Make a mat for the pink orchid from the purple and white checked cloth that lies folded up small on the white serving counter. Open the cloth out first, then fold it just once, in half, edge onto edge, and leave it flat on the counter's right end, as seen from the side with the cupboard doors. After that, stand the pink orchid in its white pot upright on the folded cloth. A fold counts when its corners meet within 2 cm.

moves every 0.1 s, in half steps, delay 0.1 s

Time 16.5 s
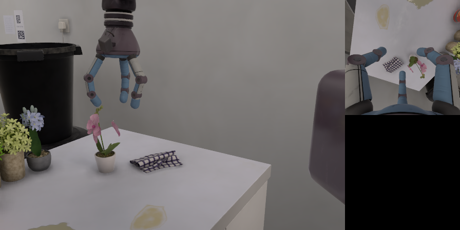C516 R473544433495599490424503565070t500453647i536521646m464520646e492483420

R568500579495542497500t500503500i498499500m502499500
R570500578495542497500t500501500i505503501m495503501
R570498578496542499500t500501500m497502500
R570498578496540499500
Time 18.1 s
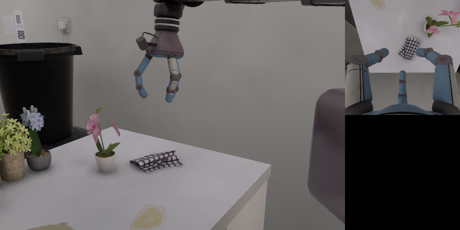C516 R493549456492599488455507589069t500458647i536521647m463521646e510489441

R500568500e497554497
R500568500e497554499
R500568500e500554500
R500566500e500554500
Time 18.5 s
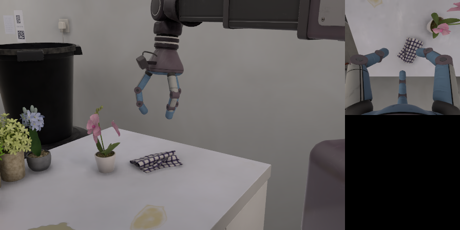C516 R493560456492599488456507589069t500458647i536521647m463521646e509499441

R500566500e500554500
R500566500e500554500
R500562500e501554502
R500552500e501552504
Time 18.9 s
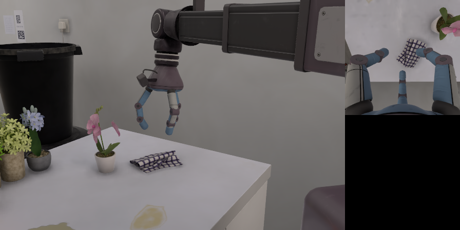C516 R493570455492599488456507589069t500458647i536521647m463521646e509509441

R500536500e501536504
hold
hold
hold
